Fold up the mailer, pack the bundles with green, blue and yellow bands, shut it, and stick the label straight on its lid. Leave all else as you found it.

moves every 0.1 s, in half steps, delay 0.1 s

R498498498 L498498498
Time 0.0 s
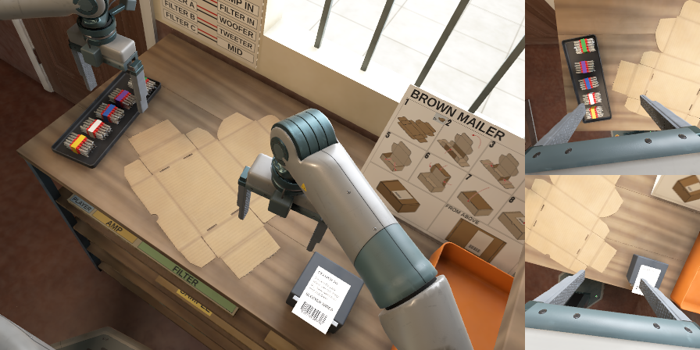C556 R523675334500600500591500458128e561622260 L433684418500600500591500458128e350628401

R498504498 L498504498
R498518498e500520504 L498518498e504522502
R498536500e500538504 L498538498e502540502
R498552500e500554504 L498554500e502556502
R498558500e500560504 L498558500e502562502
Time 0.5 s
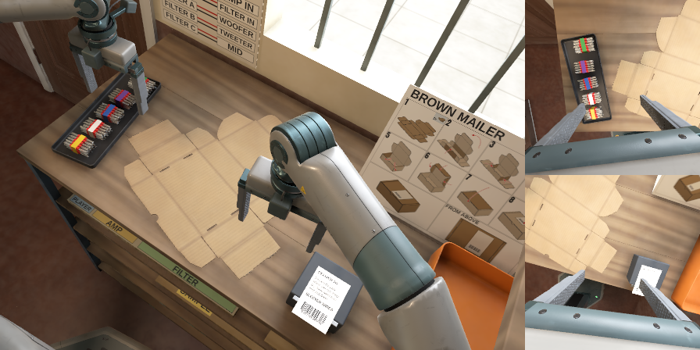C556 R523677334500600500591500458128e562624260 L433686418500600500591500458128e350630401

R498552498e498556504 L498552500e504558500
R498536498e498542504 L498536498e504544500
hold
hold
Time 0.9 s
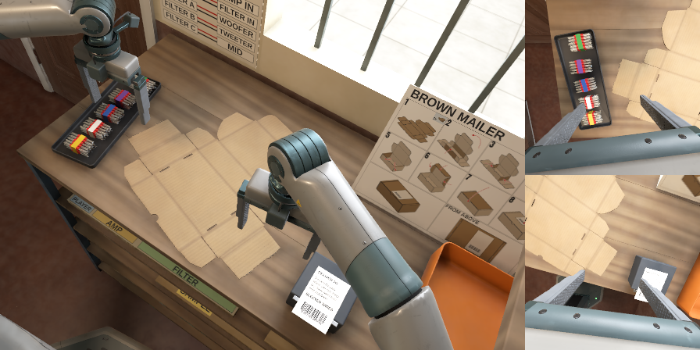C556 R524686334500600500591500458128e562633260 L433695418500600500591500458128e350639401

hold
hold
R446518499500508500495 L548518474488512484470
R396538499500518500490 L599536445476522466460
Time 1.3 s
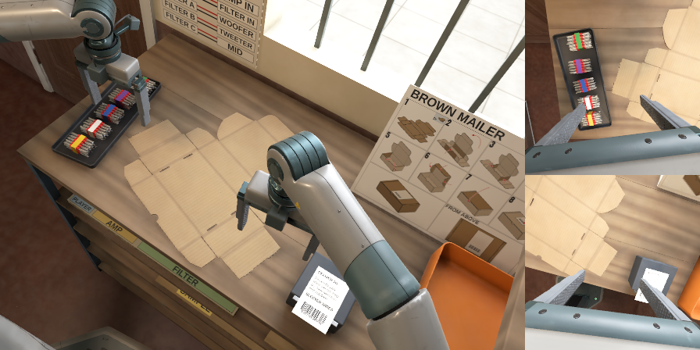C556 R523687334500600500591500458128e561634260 L433696418500600500591500458128e350640401

R352554499500524500500e471462572 L641552423466532452460e544584528
R336562502500528500495e459452590 L657556415459536446460e552600530
R330564500500528500500e447446603 L663556410457536444467e562612525
R332564498500530502491e437446613 L663554406457536442463e570624521
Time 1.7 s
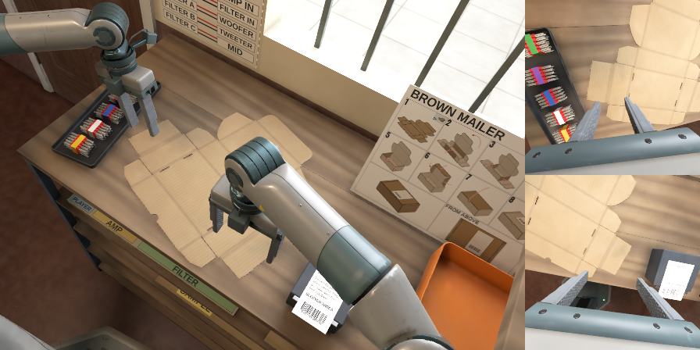C556 R506693335501600500586499449113e558629268 L450702409517597484582477448047e355649405

R344560497500536502500e431448611 L659554408459536444500e576632515
R362552497500544502488e429452603 L649552415461534446490e580634507
R386542497500554502500e433456585 L623554429468528454500e572624501
R410532497500564502485e439460565 L593558445476520464500
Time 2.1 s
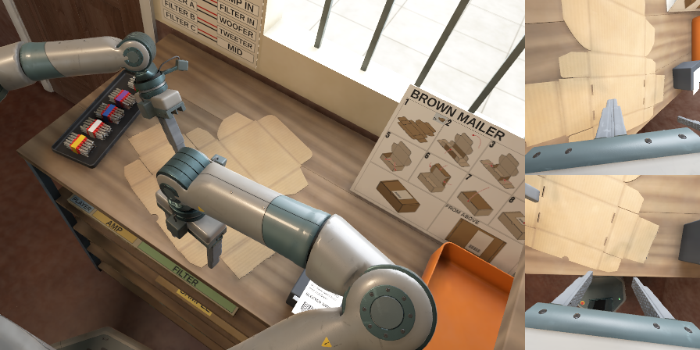C556 R482703335501600500575499434092e548620285 L475711395537583458560444443000e367668407

R436522497500574502500e448462542 L556562465
R454516496500582502484e456464524 L528560482492506488500
R466512498500588502500e460464514 L512544492
R472508498500590502485e460462508 L504526492
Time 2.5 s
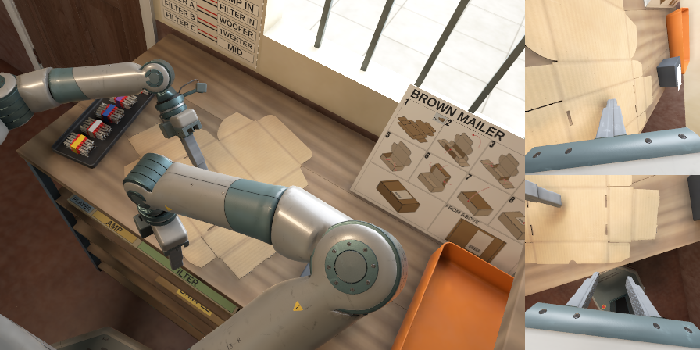C556 R470707335501600499546499411061e538613293 L486720388544571446546430445000e374682407

R476508500500590502500e460462506 L504522474
R478508500500590502485e458462504 L508522452
R478510500500590500500e454462504 L509522428
R478508498500590500484e450460502 L509520414
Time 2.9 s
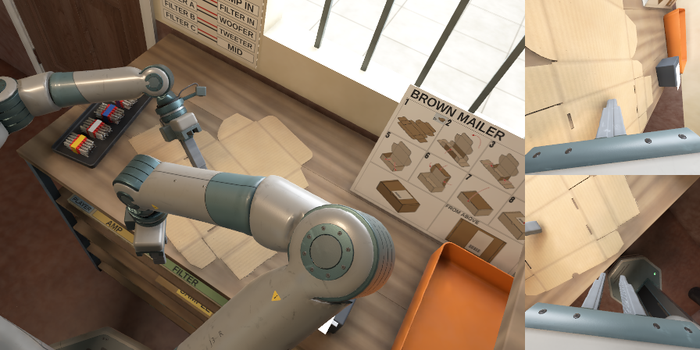C556 R466709335500600499500499400031e532607294 L487721387546570445544429446000e373683407

R478508498500590500500e448460502 L509520408
R478506498500590500485e446458503 L509522412
R478512498500586500500e444460505 L507522430
R480520498500580500500e444466511
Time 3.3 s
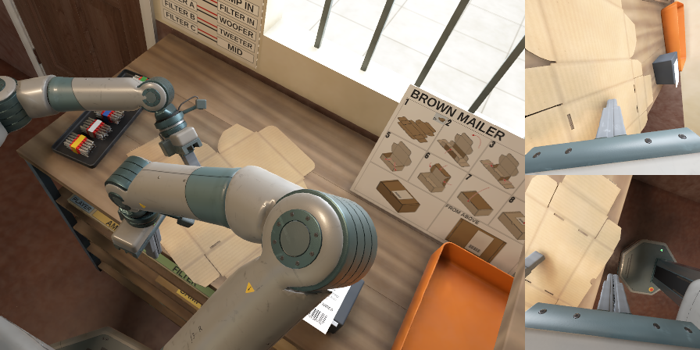C556 R462710335500600499454499411000e524600294 L488721376547570446544429446000e373683407

R486546498500560500500e448482528
R492568498500540502500e456498544
R496562498e470506542
Re484508528
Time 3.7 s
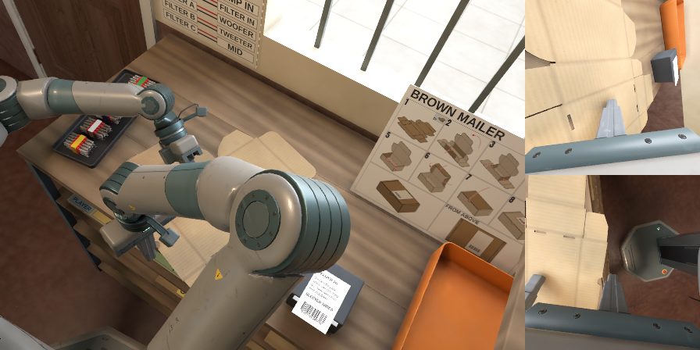C556 R460716335500600499425499433000e515596298 L489721372547570446544429446000e373683407

hold
hold
hold
hold
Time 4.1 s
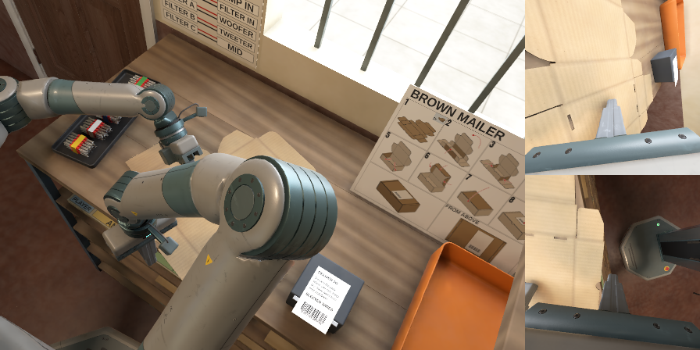C556 R459721335499600499423498436000e513597301 L489721372546570446544428446000e373683407

hold
hold
R502498498
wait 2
L500520488
R500500500 L498520490500500504500 B500500498
R498500504500498500500 L496520494 B499500496
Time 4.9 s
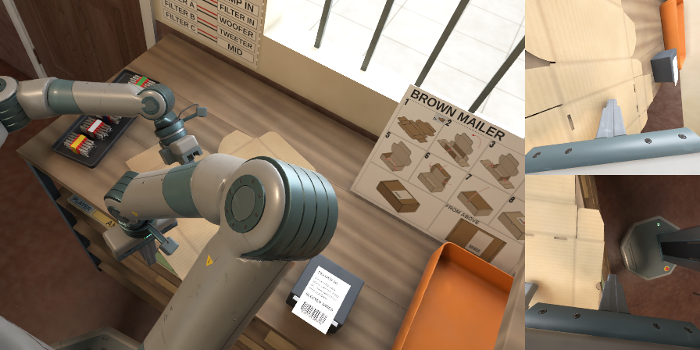C556 R459721335499600499423498436000e513597301 L489721372546570445544428446000e373683407

R496500506 L492520498500498504500 B499500494
R494498508500496500500 L490520502 B499500493
R492498510500496500500 L486520506502496504500 B499501491
R490500514500494500500 L484520510502496502500 B498501489
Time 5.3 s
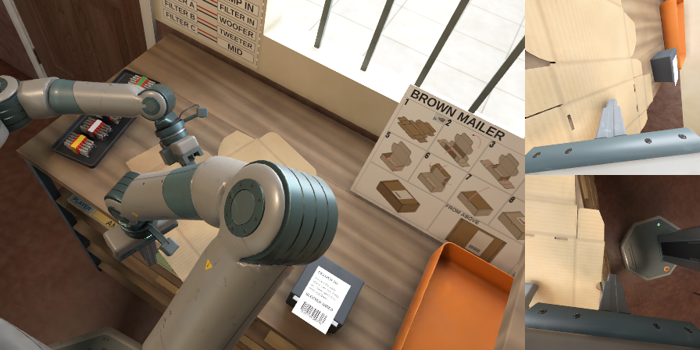C556 R460721334499600499423498437000e513597300 L489721371546570445544428446000e374683407

R486500516500494500500 L480520514502494502500 B498501488
R484500518500492500500 L476520516500494502500 B497500486
R484500520500492500500 L472520520500492504500 B497500484
R482500522500490500500 L470520522500492504500 B497501483
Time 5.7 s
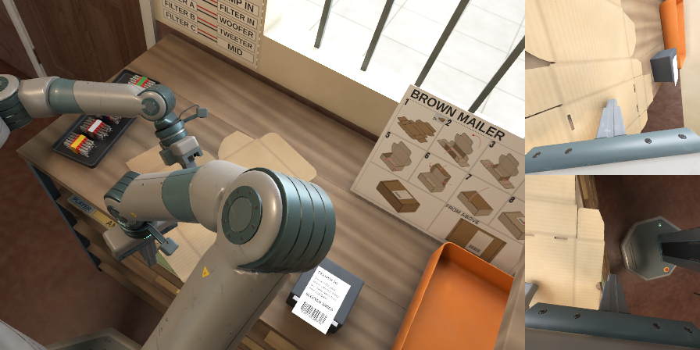C556 R460721334499600499422498437000e513598298 L489721371546570445544428446000e374683408

R480498524502490500500 L468520524500492504500 B497501482
R478498528502488500500 L464520530500490504500 B497501480
R476498528502488500500 L460520532500490504500 B496501479
R476500530500488500500 L460520534500488504500e448500506 B496501479
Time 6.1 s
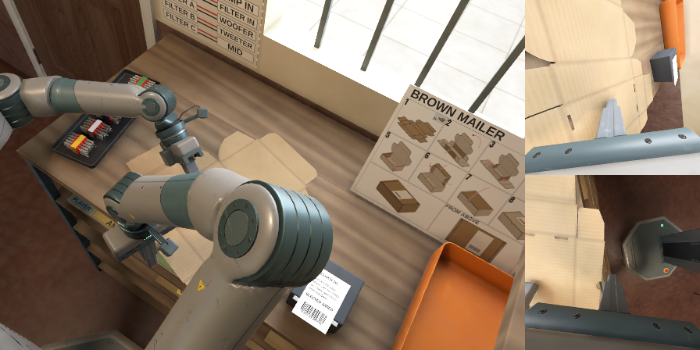C556 R460721334499600499422499437000e512599294 L489721370546570445544428446000e374684410

R472500530500488500500e484514534 L458520536502488504500e448502506 B496501478
R472500532500488500500e484514536 L454520536502488504500e444502507 B496501477
R472498534500486500500e482510538 L452520538500488504500e442506505 B496502476
R470500534500486500500e484514538 L452520540500488504500 B496502475
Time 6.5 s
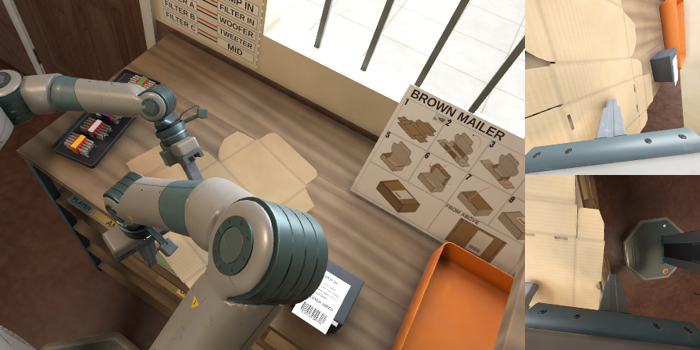C556 R460721334499600499422499437000e511601291 L489721370546570446544429445000e374683412

R470500536500486502500e484516536 L450520542500486504500 B496501475
R470500536500486502500e484516536 L448520542500486504500 B496501475
R472500534502486502500e484516536 L448520542500486504500 B496501475
R470500534502484500500e484516536 L448520544500486504500 B495501475
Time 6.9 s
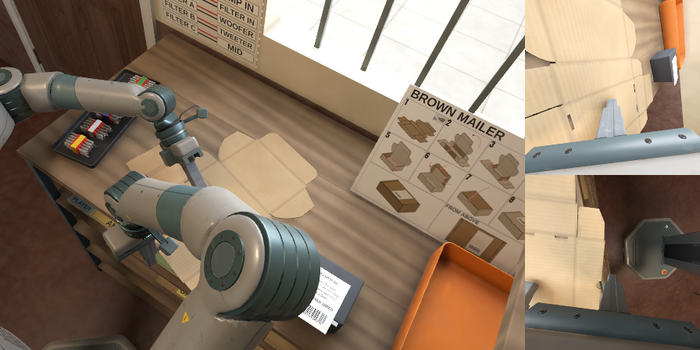C556 R460721334499600499423498437000e509603287 L489721370547570445544428446000e374683414

R470498534502484500500 L448520544502486504500 B495501476
R470498534500486500500 L448520542502486504500 B496502476
R470498534500486500500 L446520543502486506500 B496502476
R470500534500486500500 L446522543500488506500 B496501477
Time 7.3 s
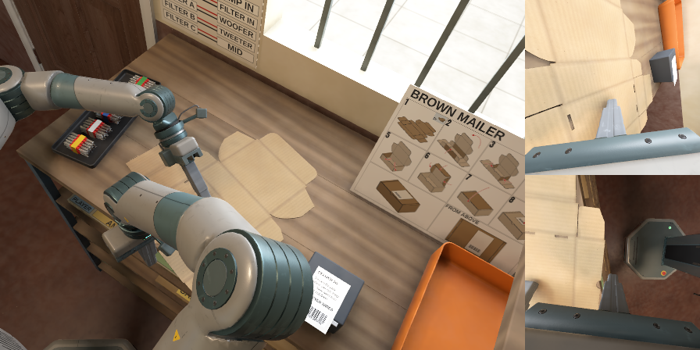C556 R459721334499600499423499436000e507605283 L489721370547569446543428446000e373683415

R472500532500486500500 L448522542500488506500 B496501478
R472498530500488500500 L448522540502488506500 B496501479
R474500530500488500500 L450520540502488506500 B496501480
R474500528500490500500 L450520538502488508500 B497501481
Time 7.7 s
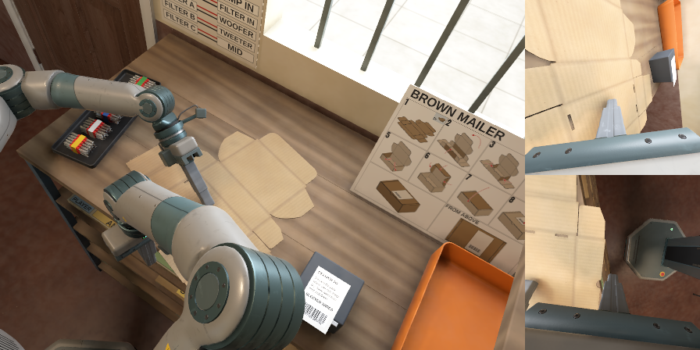C556 R459721335499600498423498436000e505608280 L489721370548569445543427446000e373683417

R476500526502490500500 L452520536502490508500 B497501482
R478498526502490500500 L456520536502490508500 B497501483
R480498522502490500500 L460522532502492506500e460498500 B497501485
R482498520500492500500 L462520530502492506500e464496500 B498501486
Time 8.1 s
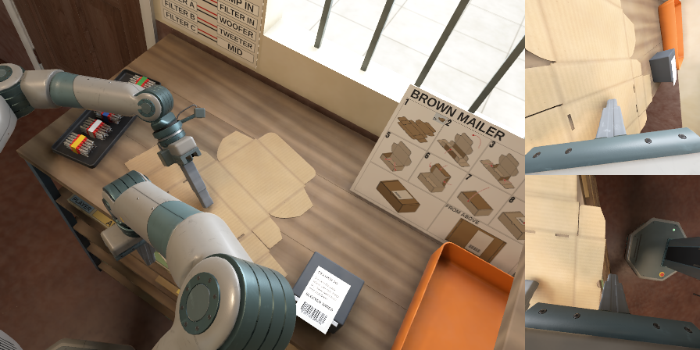C556 R458721335499600499424499435000e503609278 L488721371548569445544427447000e372683417

R484500518500492500500 L464522528502492506500e468494500 B498501488
R486500516 L468520524 B498501490
R488500514500494500500 L472520522504494508500 B498500491
R490498512 L474520520 B499500493
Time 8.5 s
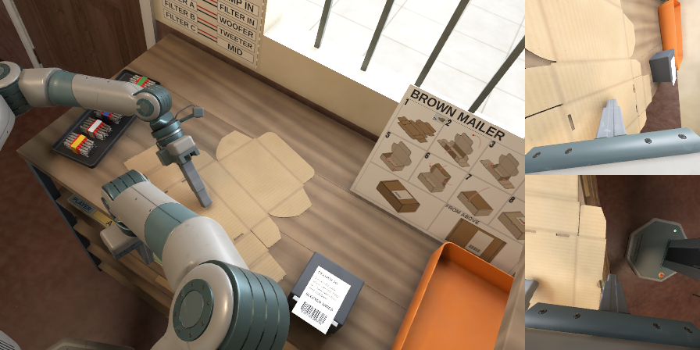C556 R458721335499600499424499435000e501611277 L488721371548568445543427447000e371683418

R492500508500496500500 L480520514504496508500 B499500495
L484522510 B500500497
R496500502 L486522508
hold
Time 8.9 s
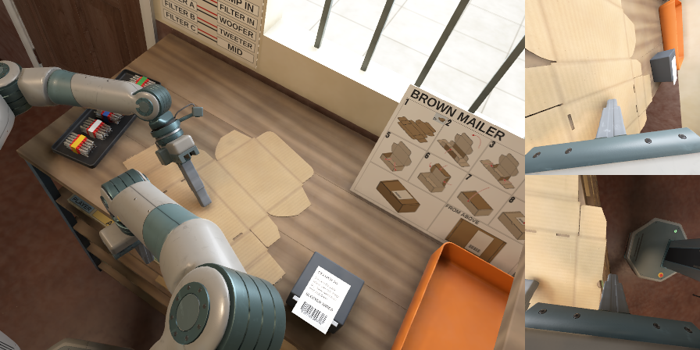C556 R458721336499600499424499435000e500612276 L487721371548569445544427447000e371682418

L490520504504498506500
hold
L492520504
hold
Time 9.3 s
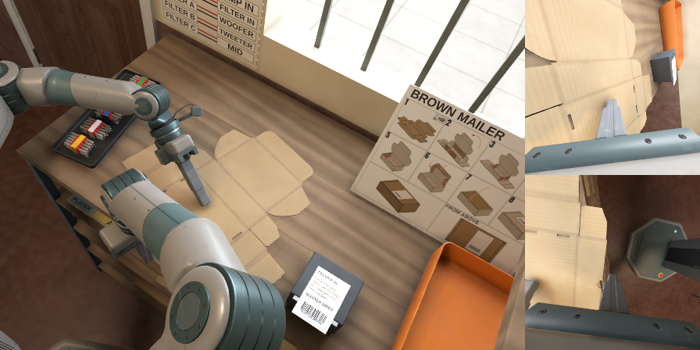C556 R458721336499600499424499434000e500612276 L487721372548569445544427448000e370682418

hold
R506498496500498500500 L500500498500500500500
R512498494 L500502498
R514506496
R514514498500498502500
R512514504
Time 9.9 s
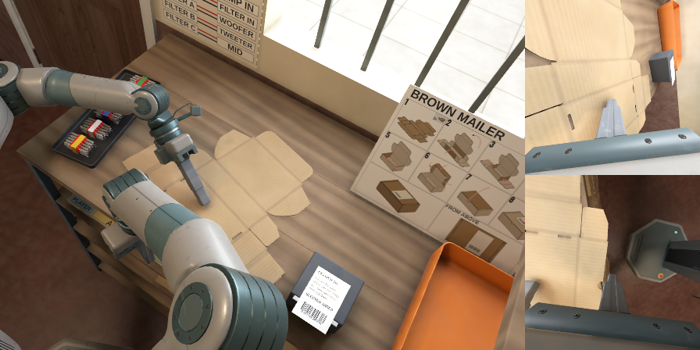C556 R459721336499600499425499434000e501612276 L487721372549567445544426448000e370683418

R514510508
R514504512
R516498512
R512486510
